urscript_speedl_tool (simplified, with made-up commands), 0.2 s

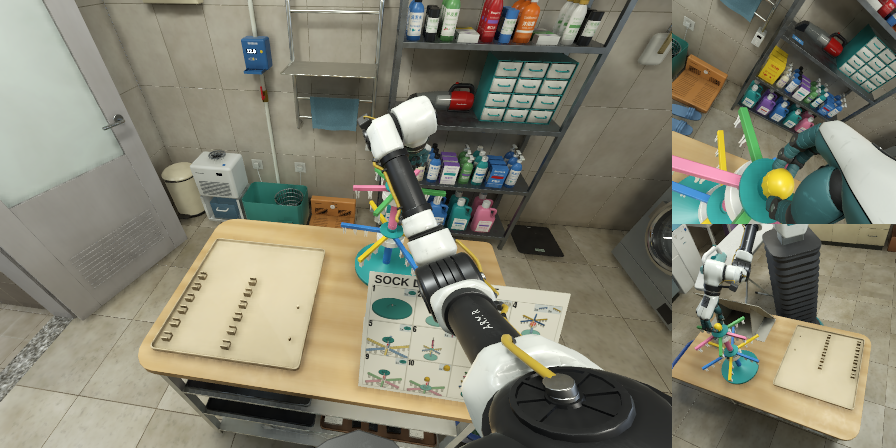R 168 425 650, -1 100 0, 34 0 94, 23, tips 14 28 124, 24 66 125, 6 66 125, -10 41 58, -21 40 52. Base. Head -30 42. Camera 790, 0 67 74, 100 0 0

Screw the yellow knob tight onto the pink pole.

speedl(in_tool([0.005, 0.000, 0.001, 0.02, 0.01, 1.89]), a=5)
rq_move(234)
set_thumb([0.000, -0.006, 0.000])
set_index([0.000, 0.005, 0.000])
set_middle([0.002, 0.005, 0.005])
set_ring([-0.005, 0.004, -0.002])
set_little([-0.002, 0.006, -0.005])
set_base([0.000, 0.000, 0.00])
set_head([0.00, 0.00])
